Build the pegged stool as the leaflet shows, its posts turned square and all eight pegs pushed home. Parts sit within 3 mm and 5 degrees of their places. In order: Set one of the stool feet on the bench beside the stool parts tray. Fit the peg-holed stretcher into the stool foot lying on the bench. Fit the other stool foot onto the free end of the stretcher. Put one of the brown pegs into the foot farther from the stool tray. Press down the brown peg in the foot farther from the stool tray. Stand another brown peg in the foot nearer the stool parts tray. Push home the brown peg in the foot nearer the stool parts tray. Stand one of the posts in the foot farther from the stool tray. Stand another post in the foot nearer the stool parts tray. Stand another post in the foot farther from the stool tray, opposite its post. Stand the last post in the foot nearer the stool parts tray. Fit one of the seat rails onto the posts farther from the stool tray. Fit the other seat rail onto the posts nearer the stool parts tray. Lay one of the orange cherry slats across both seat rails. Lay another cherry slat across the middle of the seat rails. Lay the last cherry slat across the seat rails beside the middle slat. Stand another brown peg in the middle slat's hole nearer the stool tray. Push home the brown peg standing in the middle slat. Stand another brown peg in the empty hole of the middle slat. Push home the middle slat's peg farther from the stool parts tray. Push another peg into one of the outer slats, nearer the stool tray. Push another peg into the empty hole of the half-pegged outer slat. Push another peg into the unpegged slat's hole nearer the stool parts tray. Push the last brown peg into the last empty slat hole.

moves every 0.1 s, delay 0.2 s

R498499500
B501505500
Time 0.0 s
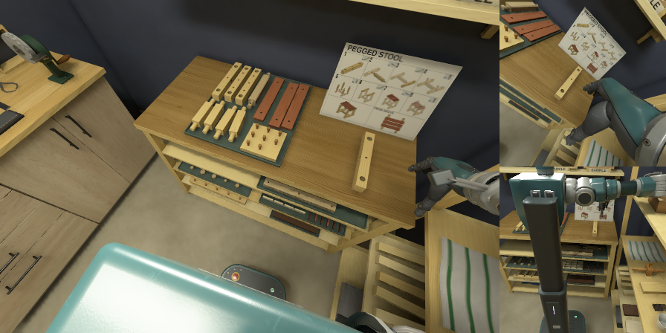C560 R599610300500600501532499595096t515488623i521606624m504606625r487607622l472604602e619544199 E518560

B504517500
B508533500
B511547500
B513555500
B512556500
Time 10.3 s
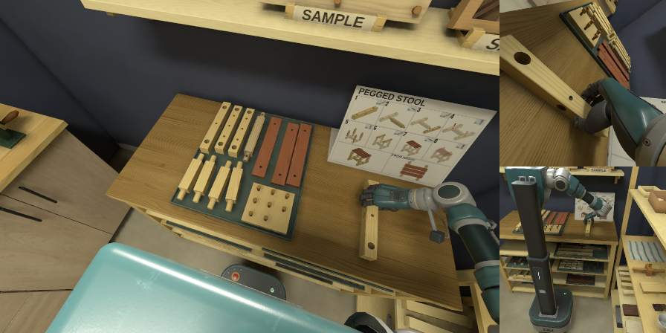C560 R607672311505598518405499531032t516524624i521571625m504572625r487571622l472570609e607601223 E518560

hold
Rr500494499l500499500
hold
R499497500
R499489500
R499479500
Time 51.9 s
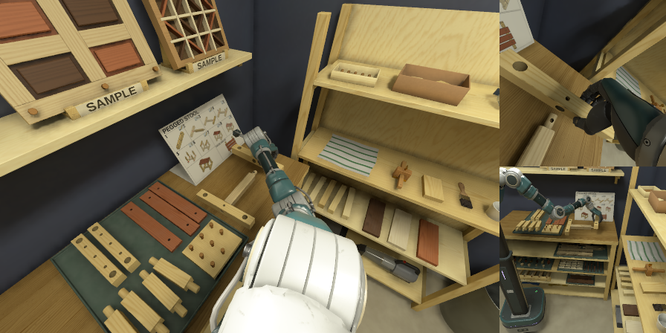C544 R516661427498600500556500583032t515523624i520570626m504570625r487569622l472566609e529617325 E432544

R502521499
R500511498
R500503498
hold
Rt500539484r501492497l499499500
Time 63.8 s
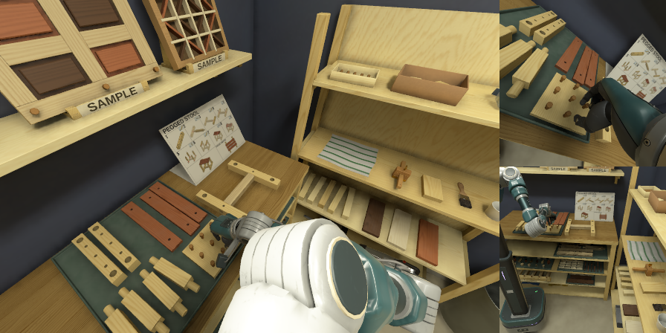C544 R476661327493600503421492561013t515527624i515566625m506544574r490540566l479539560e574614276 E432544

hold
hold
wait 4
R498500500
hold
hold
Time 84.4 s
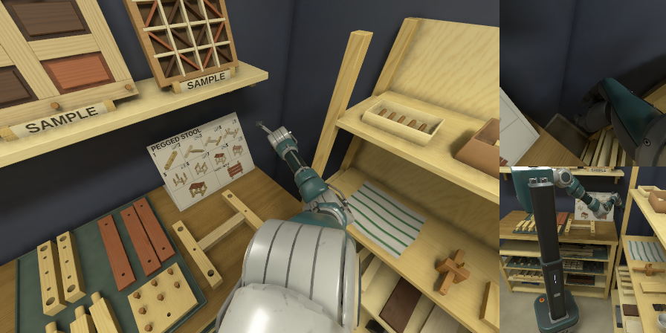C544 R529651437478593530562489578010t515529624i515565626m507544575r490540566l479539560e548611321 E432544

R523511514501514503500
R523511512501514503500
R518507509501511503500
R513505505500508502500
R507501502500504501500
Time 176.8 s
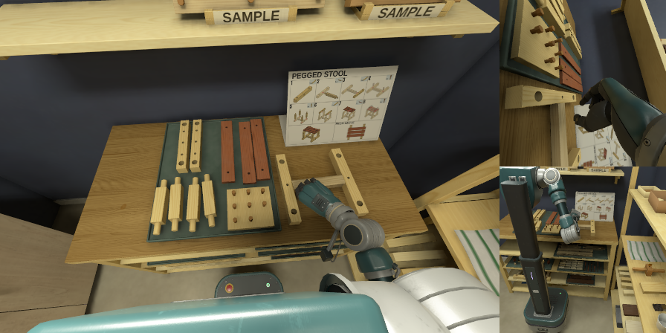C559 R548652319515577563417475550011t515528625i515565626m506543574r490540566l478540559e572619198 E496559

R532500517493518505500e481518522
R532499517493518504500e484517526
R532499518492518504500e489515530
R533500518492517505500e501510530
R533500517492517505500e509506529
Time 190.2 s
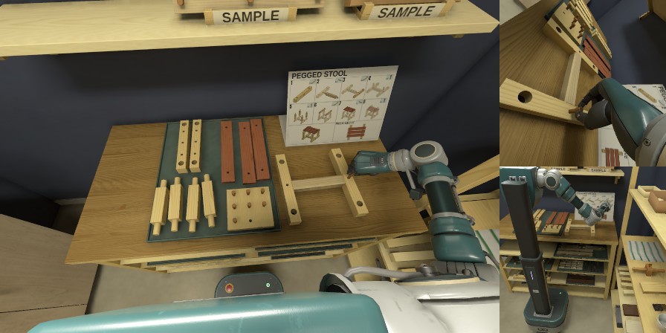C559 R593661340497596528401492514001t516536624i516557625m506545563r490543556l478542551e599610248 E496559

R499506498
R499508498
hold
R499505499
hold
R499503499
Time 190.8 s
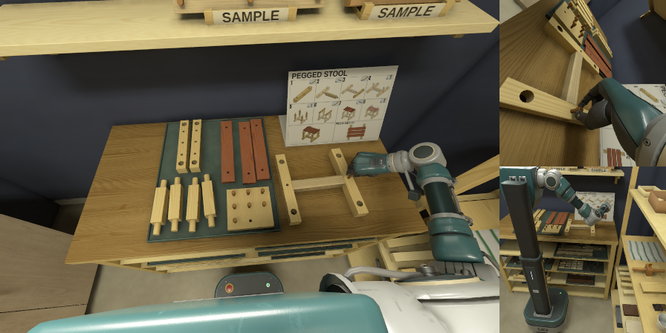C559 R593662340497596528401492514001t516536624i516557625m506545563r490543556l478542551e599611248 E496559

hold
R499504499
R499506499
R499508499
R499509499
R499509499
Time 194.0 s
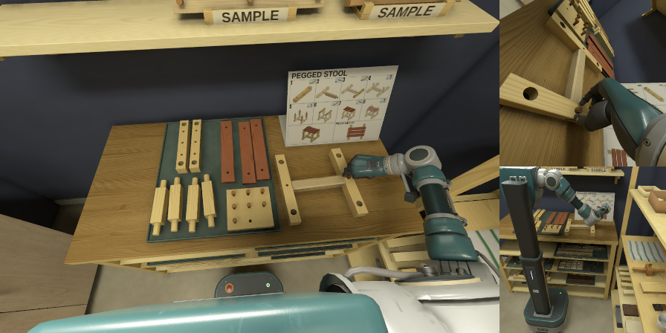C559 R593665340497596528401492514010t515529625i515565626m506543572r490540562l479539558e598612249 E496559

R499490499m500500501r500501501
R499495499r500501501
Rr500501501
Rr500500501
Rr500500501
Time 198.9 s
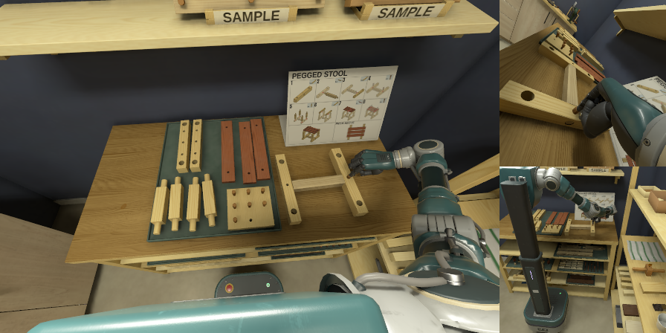C559 R594664341466594510407466511000t521544581i517549625m506544574r490540567l477538560e596606271 E496559

R498488498
R499488497i500501501
R499489498
R499491499
R498494499
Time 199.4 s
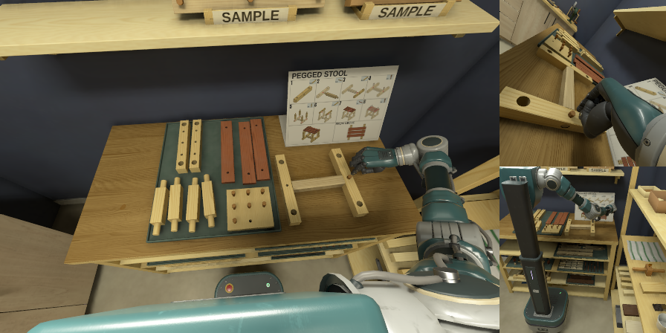C559 R594659341468594509406467511000t521544581i517548625m506544574r490540567l477538560e596607267 E496559

hold
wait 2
Rt500500502i499503501
Rt499498518i498517504
Rt497481538i497537504l501500500
Rt495458540i498548499
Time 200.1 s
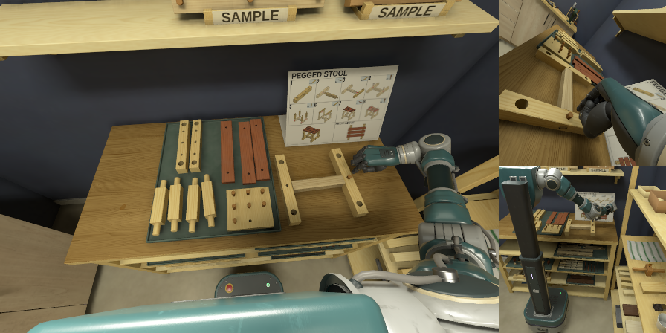C559 R593658341468594509406467511000t521544581i517549625m506544574r490540567l477538560e597607266 E496559

Rt496448524i500541495l501501500
hold
Rt499481499
Rt499492499
hold
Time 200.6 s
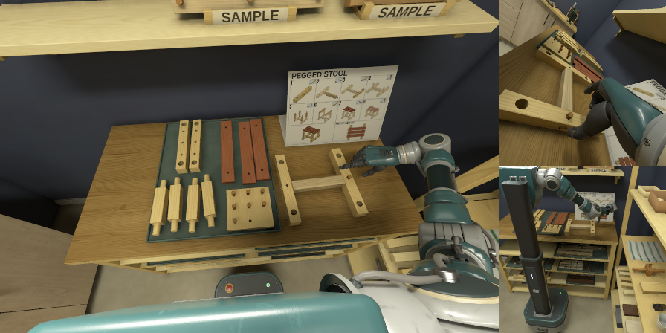C559 R593658341468594509406467511063t516496624i515603624m506544574r490540567l478539560e597607266 E496559

hold
R489497497t500502501i500494502
R477494494499499500500t500507501i500486502
R462492489t500512502i500482502
R453490487499499500500t500514501
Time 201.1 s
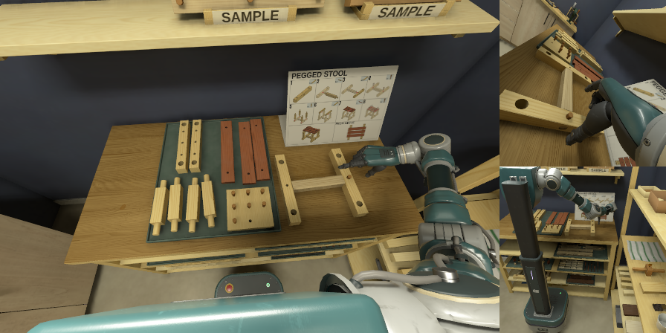C559 R592657340468594509406467511071t515488623i515605624m506544574r490540567l478539560e597607265 E496559

R447491485499498500500i500489500
R445492485499498499500i500489500
R445494483499497497500t500503498i500489499
R445495482499497496500t500508500i500489500
R445496481500496496500t500511500i500488500
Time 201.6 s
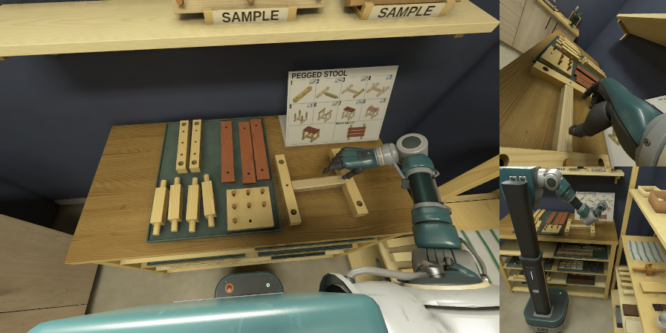C559 R570654335469595506406468509044t515504625i515582626m506544574r490540567l478539560e594614254 E496559

R444498481500496496500t500511500i500496500
R445499480499496494500t500510500i500494500
R445500480499495493500t500510500
R445501480499495493500t500510500
R446501480500495494500t501507499i501491498m500500499r500500499l501500499
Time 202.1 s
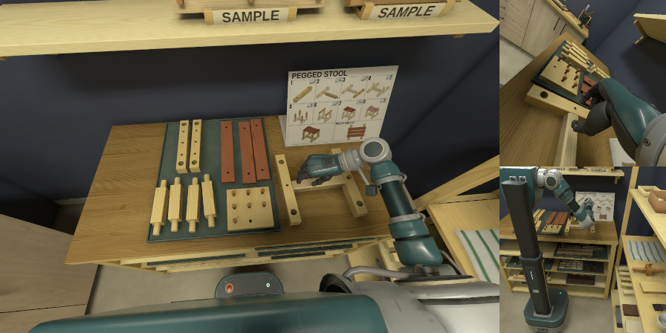C559 R544652326477597503403477503025t515517625i515569625m506544574r490540567l478539560e589619247 E496559

R448501480500495494500t500502500i499500500m500500501l501500500
R452502481500495494500t500502500m500500501
R463505486500496495500i499504501m500500501
R475507490500498497500
R488505495
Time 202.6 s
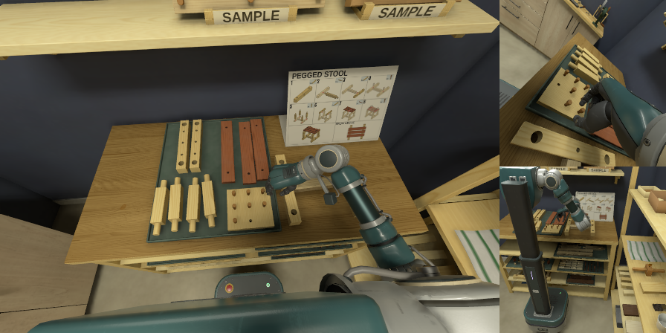C559 R519653317489599501401489495014t515526625i515565625m506544575r490540566l479539560e582624249 E496559

hold
R499500499500500500500
hold
hold
hold
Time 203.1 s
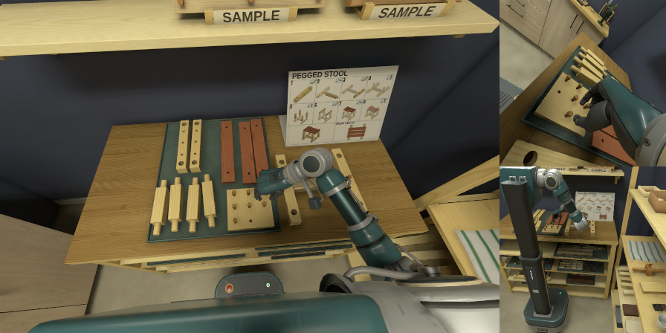C559 R512655315492600501401492493013t515527625i515566626m506544575r490540566l479539560e579626250 E496559

R499508498500499499500
R499516498
R499521498499499499500
R499519499
R499516500
R499513499
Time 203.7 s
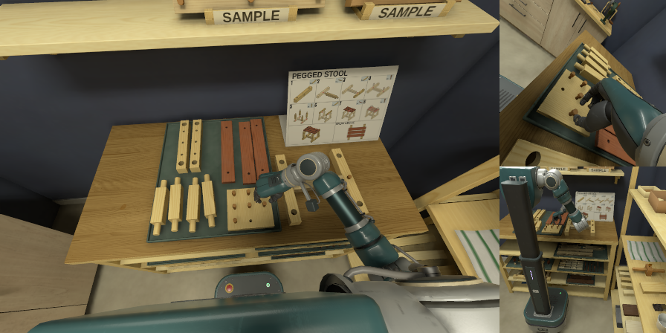C559 R512662314493600499401493492013t515527625i515566626m506544575r490540566l479539560e579626250 E496559

R499507499
hold
hold
Rt499504500i500496500
Rt500506500i501494500
Rt500506500i501494500
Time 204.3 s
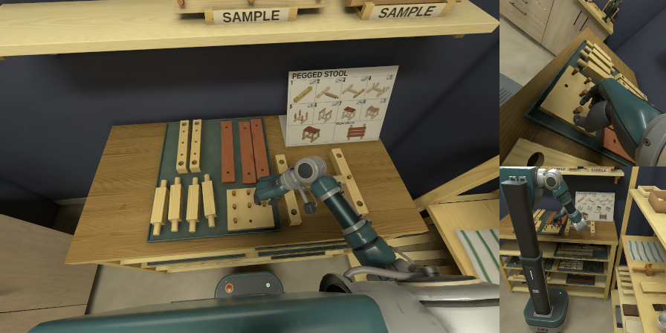C559 R512666314493600499401493492013t515527625i515566626m506544575r490540566l479539560e578627249 E496559

Rt500505500i501494500
Rt500505500i500494500
Rt500501499i500498499
Rt501513496i502487495m500500498r500500499l500500499
Rt503525489i505476488m500500497r500500497l500500497
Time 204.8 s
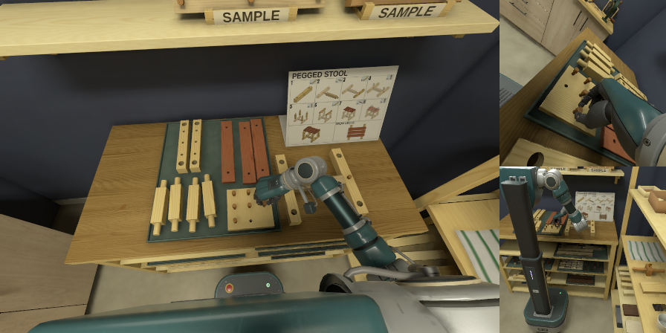C559 R512666315493600500401493492003t515533625i516559626m506544575r490540566l479539560e578627249 E496559

Rt504533484i506469483m500500497
Ri506470484m500500497r500500497l501500497
Rm500500497r500500497l501501498
Ri506469484m500500497l501501498
Rm500500497r500500497l500500498
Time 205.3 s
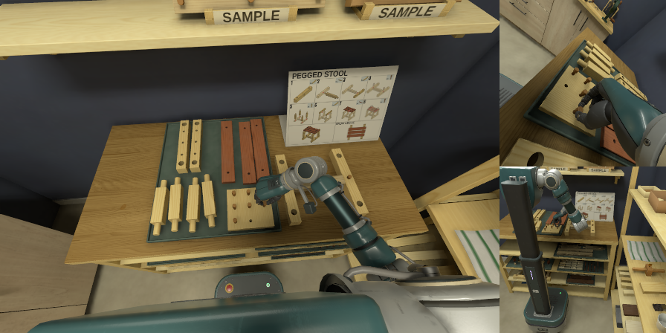C559 R512666315493600500401493492000t515535624i516557625m506544571r490540562l479539556e578627249 E496559

hold
R499494499m500500497r500501497l500500498e499501500
R499484499e500500502
R502474502501500500500t504530486i506468483m500500497r500501498l500501498e504497505
R507468506e508494508
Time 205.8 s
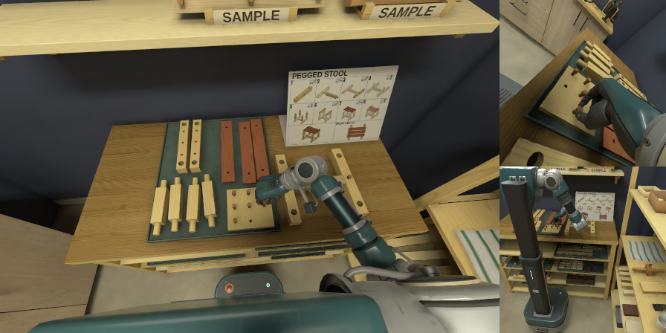C559 R512665314493600499401493492000t515536624i516558625m506544567r490541559l479540553e578627249 E496559

R518473514502502502500m500500497r499501498
R530484524503503503500
R539493532503502503500m500501498l500501499
R540496535501498501500
R533499530498495499500
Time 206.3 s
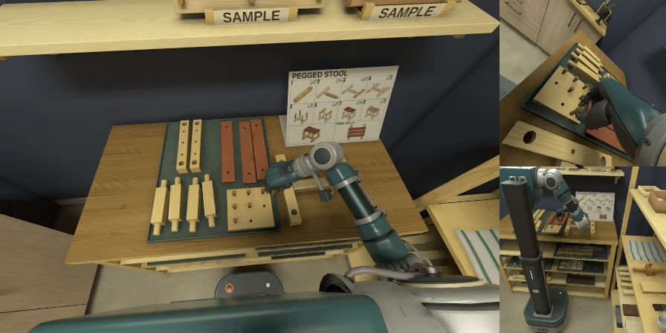C559 R521653322490599503401491494000t515536624i516558625m507544563r490542556l478541552e582624252 E496559

R523503522497495498500
R513505511498496498500
R505503503
hold
hold
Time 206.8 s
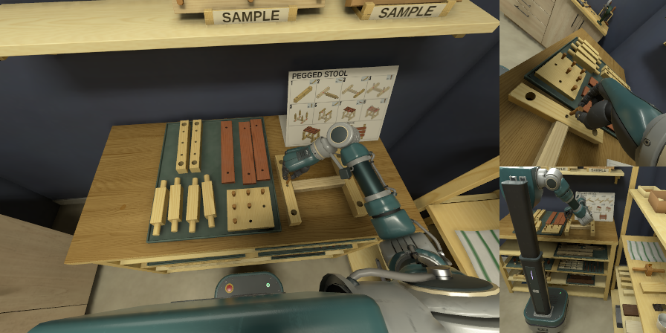C559 R534654333491600500401491488001t515536624i516558625m507545562r490542556l478542551e585619262 E496559

hold
Rt505530486r500501500
hold
hold
R499502499
R499505499
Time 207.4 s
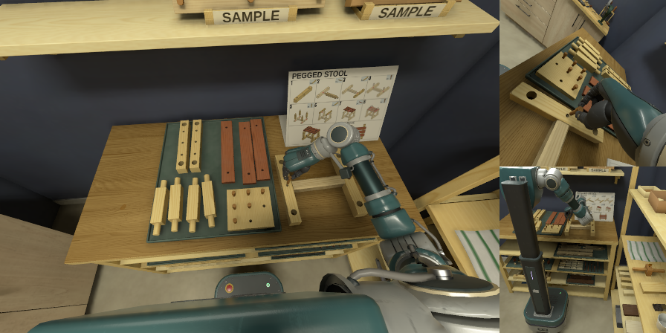C559 R534654333491600500401491488001t515536624i516558625m507545562r490543556l478542551e585619262 E496559

R500507499499500499500
R500506499
R499504499
hold
hold
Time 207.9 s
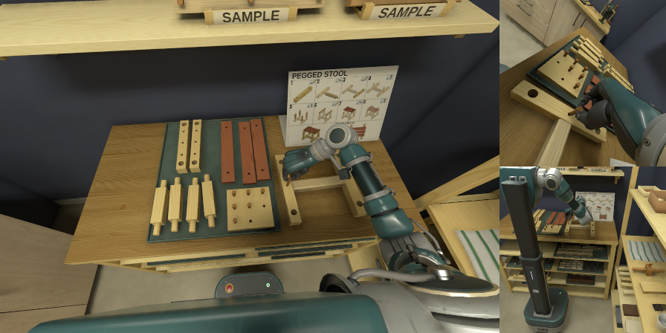C559 R534657333492600499401492488001t515536624i516558625m507545562r490543556l478542551e585619262 E496559

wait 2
R499501499
R499503498
R499504498
R499504499
R499505499501500500500
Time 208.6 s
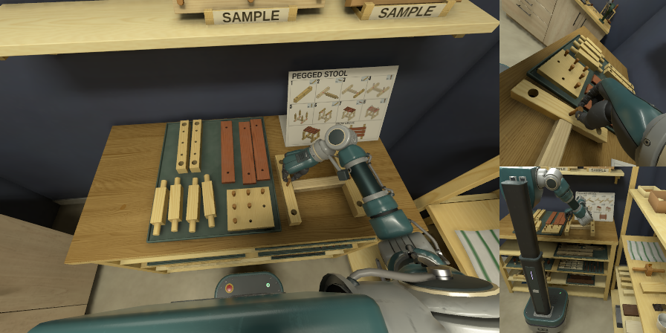C559 R534658333492600499401492488001t515536624i516558625m507545562r490543556l478542551e584619262 E496559

R499505499
hold
hold
Rt506530486
hold
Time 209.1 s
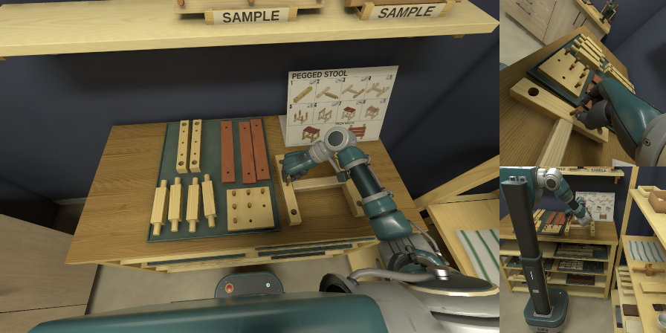C559 R534659333492600500401492488001t515536624i516558625m507545562r490543556l478542551e584620262 E496559

hold
R500506498
R500508498
R499508498
hold
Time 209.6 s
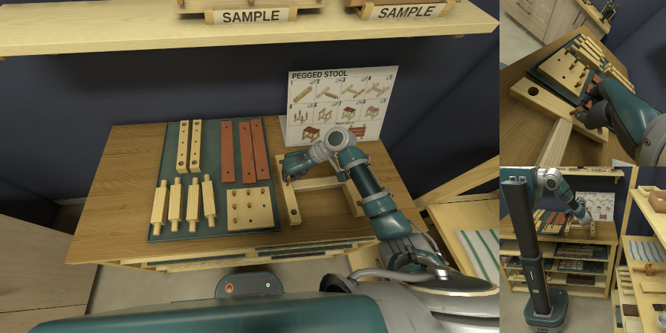C559 R534659333491600500401492488001t516536624i516558625m507545562r490543556l478542551e584620262 E496559

hold
hold
R500508498
R500511498
hold
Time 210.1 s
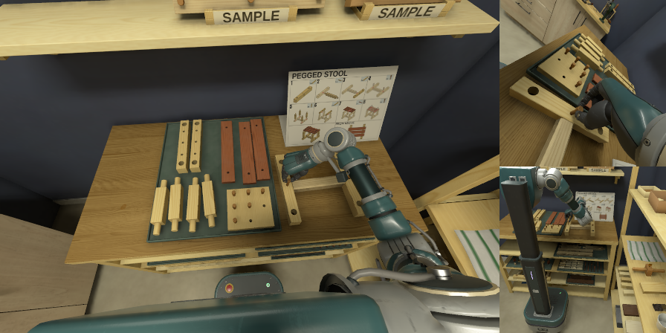C559 R534660334491600501401492488001t516536624i516558625m507545562r490543556l478542551e584620262 E496559

hold
hold
R499503497
R499499497t504523490i504475488
R499498498t501508498i501491497
Rt500499500i500501500
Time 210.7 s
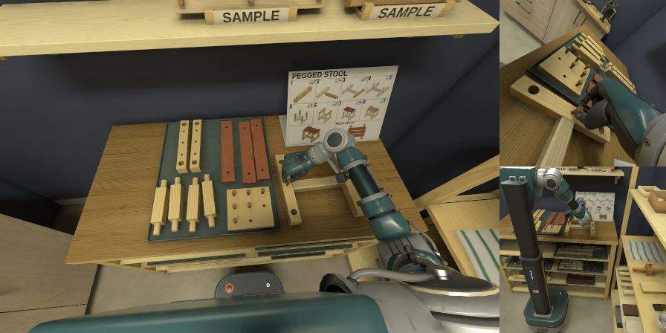C559 R534661334491600500401492488001t516536624i516558625m507545562r490543556l478542551e584620262 E496559

Rt500499500
Rt500499500i500502500
Rt500499500i500502500
Rt500496500i499504500m500500502r500499501l500499501
Rt500496500r500497503
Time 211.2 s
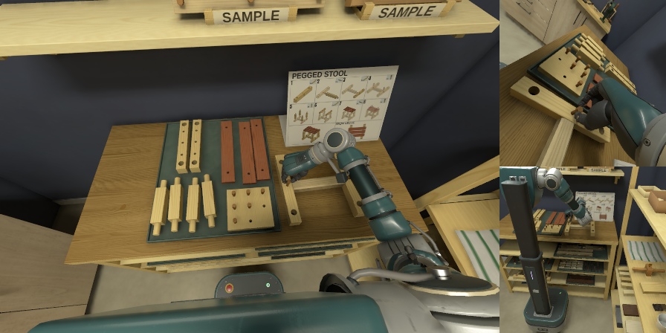C559 R534660333492600500401492488005t515533624i516560626m507545562r490543556l478542551e584620262 E496559

Rm500499507r500498506l501498505
Rt500499500m500497506r500499504l501499503
R499499499m500499507r500500503l501499503
R499496499m500500505r500500502l501498503
R499492499r500500502
